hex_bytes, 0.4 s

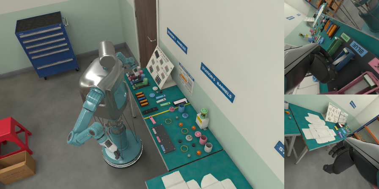R -266 1206 664, 1 100 0, 74 -1 -67, 38, tips 15 20 125, 21 73 125, 4 73 125. L -144 1501 1718, 23 97 8, -40 2 92, 1, tips 17 -34 106, 19 -57 108, 7 -44 65. Base. Camera 1536, -5 71 70, 100 7 0

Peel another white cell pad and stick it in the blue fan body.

8008008008008008009A480080080080080080080080080080380080B800800800FFF8078188127F87DE815800800800800800800
